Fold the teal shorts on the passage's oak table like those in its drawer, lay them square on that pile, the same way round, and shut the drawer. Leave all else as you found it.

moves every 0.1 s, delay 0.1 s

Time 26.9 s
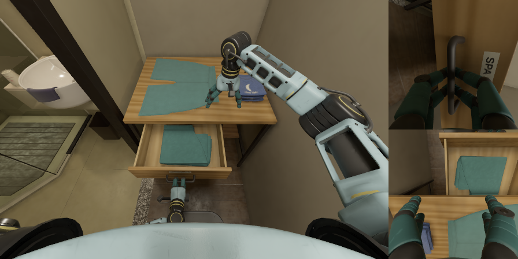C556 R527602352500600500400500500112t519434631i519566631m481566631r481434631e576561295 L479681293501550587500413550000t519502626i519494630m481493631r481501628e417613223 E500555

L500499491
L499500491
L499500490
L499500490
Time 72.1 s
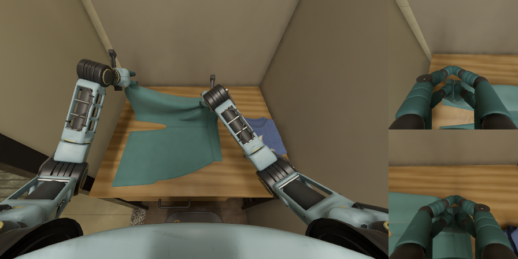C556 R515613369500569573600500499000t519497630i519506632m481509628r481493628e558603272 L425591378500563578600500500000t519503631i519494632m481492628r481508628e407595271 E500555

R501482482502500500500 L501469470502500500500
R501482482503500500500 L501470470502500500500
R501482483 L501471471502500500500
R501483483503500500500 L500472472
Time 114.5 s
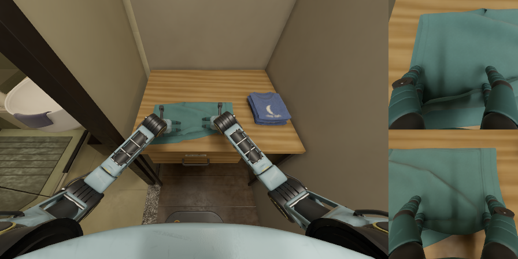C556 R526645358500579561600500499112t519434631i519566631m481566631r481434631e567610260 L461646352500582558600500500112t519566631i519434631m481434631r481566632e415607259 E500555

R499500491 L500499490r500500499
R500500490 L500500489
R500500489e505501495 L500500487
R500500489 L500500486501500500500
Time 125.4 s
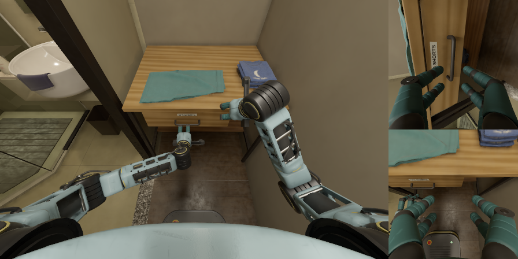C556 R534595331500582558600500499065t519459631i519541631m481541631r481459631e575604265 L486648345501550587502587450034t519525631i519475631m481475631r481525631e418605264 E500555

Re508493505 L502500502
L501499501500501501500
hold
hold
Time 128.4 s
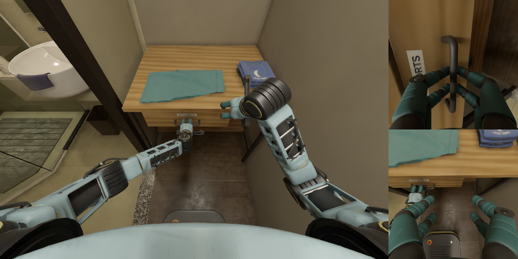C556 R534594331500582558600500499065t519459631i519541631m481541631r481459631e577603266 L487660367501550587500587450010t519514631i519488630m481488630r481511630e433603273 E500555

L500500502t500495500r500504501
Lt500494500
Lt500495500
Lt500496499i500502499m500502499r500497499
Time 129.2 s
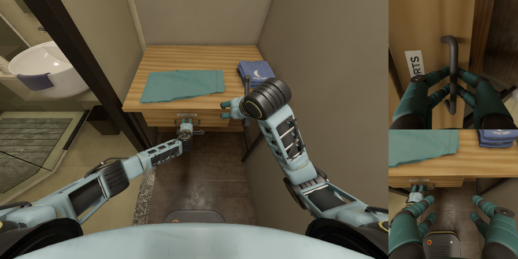C556 R534594331500582558600500499065t519459631i519541631m481541631r481459631e577603266 L487660368501550587500587450000t519504630i519490630m481492629r481507629e434603273 E500555

Li500503501m500502501r500498501
Li500504501m500503501r500496501
Li500504500m500504500
Lt500496499i500506498m500506498r500494498
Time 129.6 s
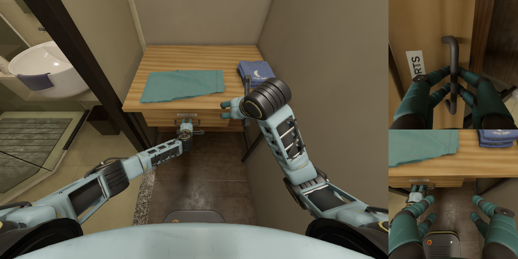C556 R534594331500582558600500499065t519459631i519541631m481541631r481459631e577603266 L487660368501550587500587450000t519507631i519492631m481492631r481506631e433603273 E500555

Lt500483492i500524486m500524486r500476485
Lt500473482i500537470m500538470r500462469
Lt500472480i500539466m500539466r500461465
Lt500471478i500541462m500541462r500459461
Lm500540463
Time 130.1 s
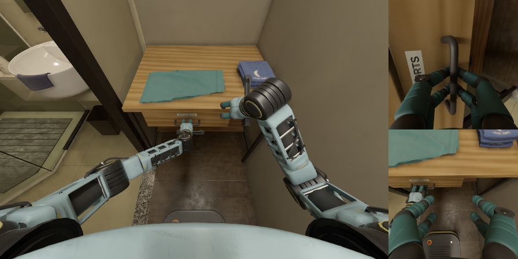C556 R534594331500582558600500499065t519459631i519541631m481541631r481459631e577603266 L487660368501550587500587450000t519503629i519495630m481495630r481504630e434603273 E500555

hold
L500499498
L500499496
L500499494
L500499492t499473480i500540463r500460462
L500498489
L500498487
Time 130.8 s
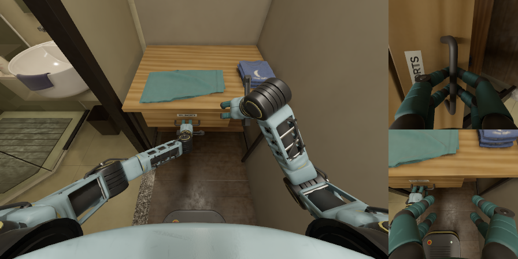C556 R534594331500582558600500499065t519459631i519541631m481541631r481459631e577603266 L487660366501550587500587450000t518503629i519495630m481495630r481503630e433603272 E500555

L499498485t500473480
L499499484
L499499483
L500499481
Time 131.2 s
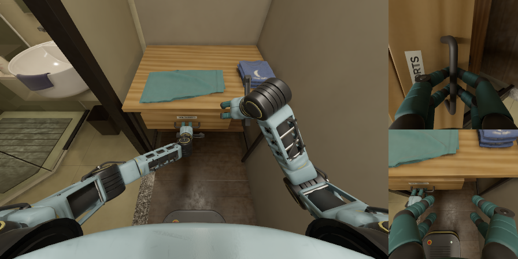C556 R534594331500582558600500499065t519459631i519541631m481541631r481459631e577603266 L487660361501550587499587450000t518503629i519495630m481496630r481503630e430605269 E500555

L499498479
L499498477
L499499476
L499499475
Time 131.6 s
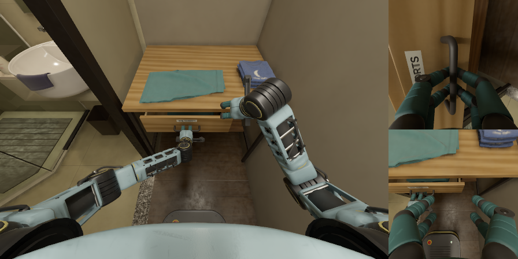C556 R534594331500582558600500499065t519459631i519541631m481541631r481459631e577603266 L487660355501550586499587450000t519503629i519495630m481496630r481503630e427606266 E500555

L499499474
L499498473
R499499499 L499498473
L499498472
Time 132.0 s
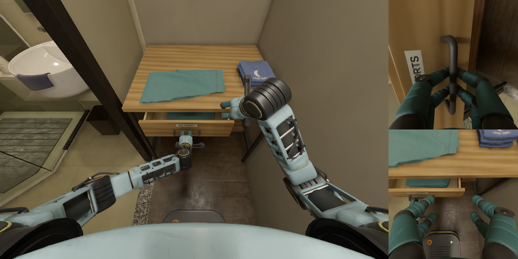C556 R534594331500582558600500499065t519459631i519541631m481541631r481459631e577603266 L487660347501550586500586450000t519503629i519495630m481496630r481503630e424608262 E500555

L499499471
L499499470
L500498469
L499498468
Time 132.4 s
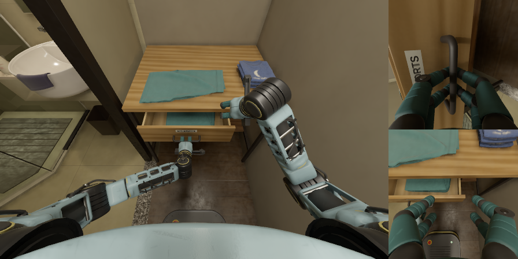C556 R534594331500582558600500499065t519459631i519541631m481541631r481459631e577603266 L487660337501550586499586450000t519503629i519495630m481496630r481503630e421610257 E500555

L499498468
L499499468501500500500m500539464
L499499468
L499498467
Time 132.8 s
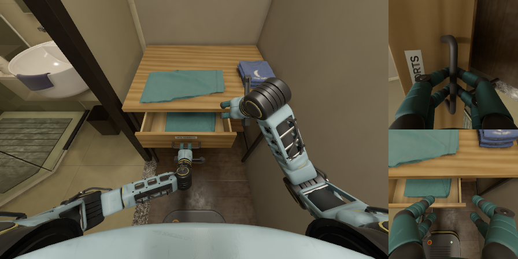C556 R534594331500582558600500499065t519459631i519541631m481541631r481459631e577603266 L487660328501550587499587450000t519503629i519495630m481496630r481503630e418611252 E500555

L499498467
L499498467500500500500
L499499468
L499499468
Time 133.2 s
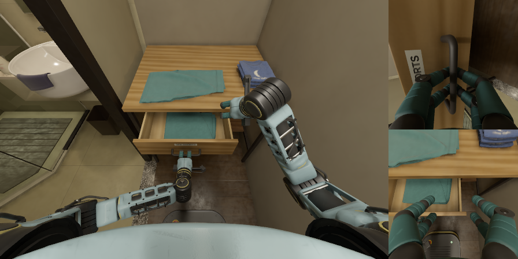C556 R534594331500582558600500499065t519459631i519541631m481541631r481459631e577603266 L486660317501550587499587450000t519503629i519495630m481496630r481503630e416612246 E500555

L499498468
L499498468
L499499469
L499499470
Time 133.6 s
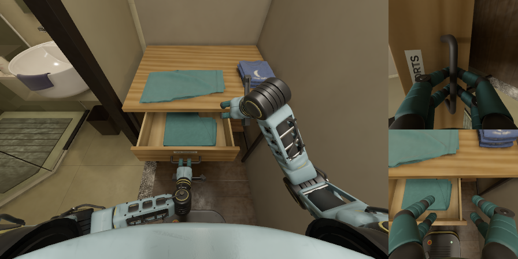C556 R534594331500582558600500499065t519459631i519541631m481541631r481459631e577603266 L486660308501550587499587450000t519503629i519495630m481496630r481503630e414612241 E500555

L499499470
L499499471
L499499471
L499498473
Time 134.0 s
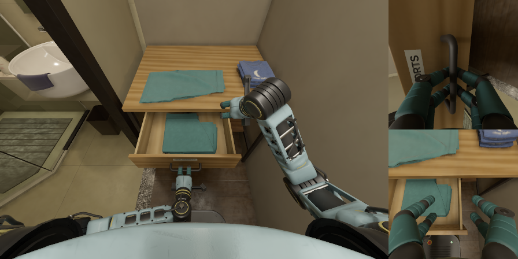C556 R534594331500582558600500499065t519459631i519541631m481541631r481459631e577603267 L486660299501550587499587450000t519503629i519495630m481496630r481503630e413613237 E500555

L499499474
L499499475
L499499476
L499498477
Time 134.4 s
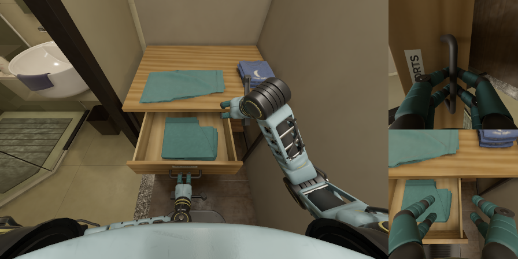C556 R534594331500582558600500499065t519459631i519541631m481541631r481459631e577603267 L486660291501550587499587450000t519503629i519495630m481496630r481503630e413612233 E500555

L499499479
L499499480
L499499482
L499498483
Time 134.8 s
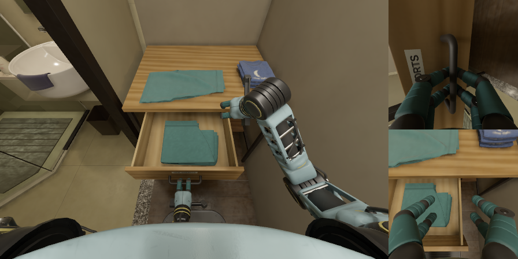C556 R534594331500582558600500499065t519459631i519541631m481541631r481459631e577603267 L486660285501550587499587450000t519503629i519495630m481496630r481503630e412612230 E500555

L499498485
L499499487
L499499489
L499499491
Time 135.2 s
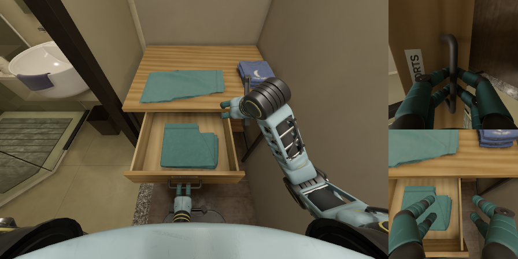C556 R534594331500582558600500499065t519459631i519541631m481541631r481459631e577603267 L486660281501550587499587450000t519503629i519495630m481496630r481503630e412612228 E500555

L499499493
hold
hold
hold
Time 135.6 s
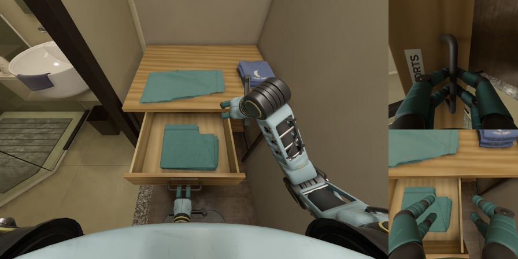C556 R534594331500582558600500499065t519459631i519541631m481541631r481459631e577603267 L486660280501550587499587450000t519503629i519495630m481496630r481503630e412612227 E500555

hold
L499499496
L499499495
L499499493
L499498493
L499499493
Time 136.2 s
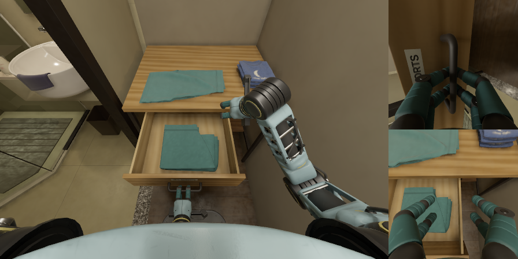C556 R534594331500582558600500499065t519459631i519541631m481541631r481459631e577603267 L486660278501550587499587450000t519503629i519495630m481496630r481503630e412612227 E500555

L499499493
L499499493
L499499493
L499499493
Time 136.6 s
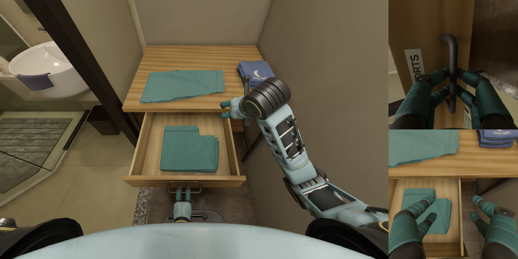C556 R534594331500582558600500499065t519459631i519541631m481541631r481459631e577603267 L486660277501550587499587450000t519503629i519495630m481496630r481503630e412612226 E500555

L499499493
L499499493
L499498493
L499498493
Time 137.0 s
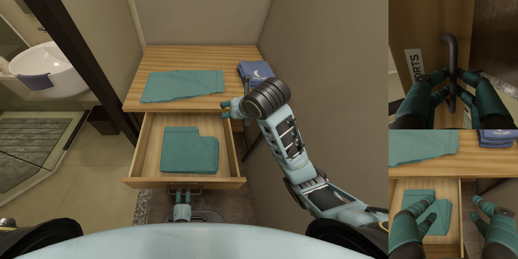C556 R534594331500582558600500499065t519459631i519541631m481541631r481459631e577603267 L486660275501550587499587450000t519503629i519495630m481496630r481503630e412612225 E500555

L499499493
L499499493
L499499492
L499499492
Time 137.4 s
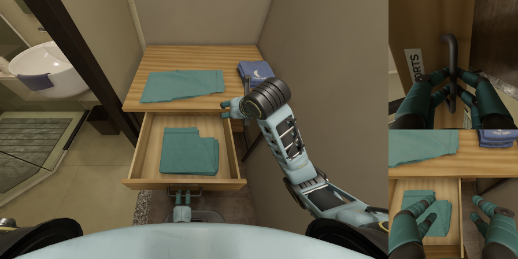C556 R534594331500582558600500499065t519459631i519541631m481541631r481459631e577603267 L486660273501550587499587450000t519503629i519495630m481496630r481503630e412612224 E500555

L499499492
L499499493
L499498493
L499498494
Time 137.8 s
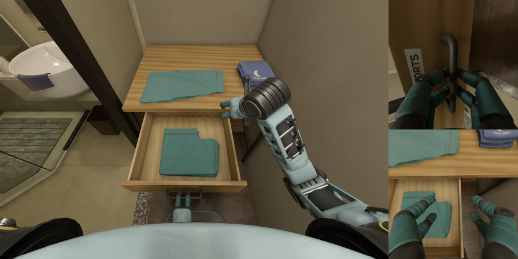C555 R534594331500582558600500499065t519459631i519541631m481541631r481459631e577603267 L486660271501550587499587450000t519503629i519495630m481496630r481503630e412612223 E500555

L499499493
L499499493
L499499493
L499499493
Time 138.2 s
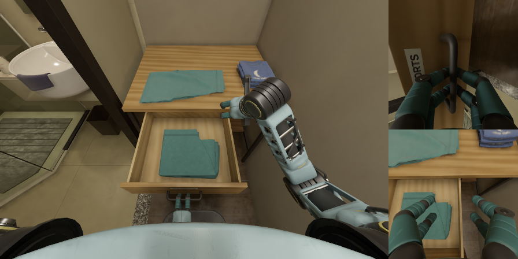C556 R534594331500582558600500499065t519459631i519541631m481541631r481459631e577603267 L486660270501550587499587450000t519503629i519495630m481496630r481503630e412612222 E500555

L499499493
L499499492
L499498492
L500498492
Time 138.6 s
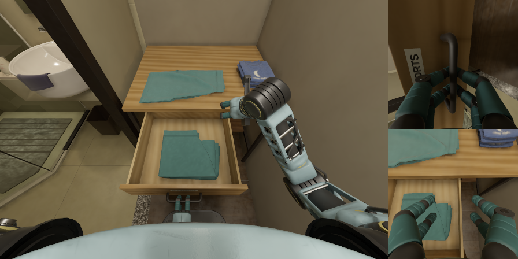C556 R534594331500582558600500499065t519459631i519541631m481541631r481459631e577603267 L486660268501550587499587450000t519503629i519495630m481496630r481503630e412611222 E500555

L500498493
L500500499
hold
hold
